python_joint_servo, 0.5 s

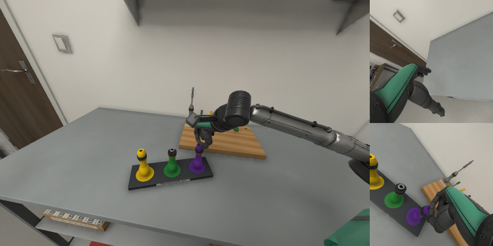R joints 78 74 -58 134 62 -82 57, 455 -222 133, 1 0 -100, 100 0 1, 0, tips 17 40 106, 20 50 107, 7 44 70, -10 40 62, -21 40 56. L joints 86 66 -39 105 74 -99 30, 506 330 288, 0 0 -100, -100 0 0, 96, tips 15 12 123, 21 -106 124, 4 -106 125, -13 -107 122, -28 -104 102. Torso joints 224. Base. Head -20 23. Camera 153 -32 434, 80 -32 -51, -35 -94 5
right.servo_j([1.355, 1.293, -1.017, 2.332, 1.085, -1.423, 1.003])
right.gripper.move(0.000)
right.move_thumb(0.017, 0.040, 0.106)
right.move_index(0.020, 0.050, 0.107)
right.move_middle(0.007, 0.044, 0.070)
right.move_ring(-0.010, 0.040, 0.062)
right.move_little(-0.021, 0.040, 0.056)
left.servo_j([1.502, 1.151, -0.675, 1.840, 1.285, -1.724, 0.517])
left.gripper.move(0.096)
left.move_thumb(0.015, 0.012, 0.123)
left.move_index(0.021, -0.106, 0.124)
left.move_middle(0.004, -0.106, 0.125)
left.move_ring(-0.013, -0.107, 0.122)
left.move_little(-0.028, -0.104, 0.102)
torso.move(0.224)
base.move(0.000, 0.000, 0.000)
head.move(-0.357, 0.401)

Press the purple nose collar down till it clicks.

right.servo_j([1.324, 1.298, -1.037, 2.331, 1.053, -1.394, 1.008])
right.move_thumb(0.020, 0.056, 0.096)
right.move_index(0.023, 0.036, 0.097)
right.move_middle(0.007, 0.044, 0.064)
right.move_ring(-0.010, 0.041, 0.058)
right.move_little(-0.021, 0.041, 0.052)
left.servo_j([1.507, 1.142, -0.679, 1.833, 1.279, -1.728, 0.516])
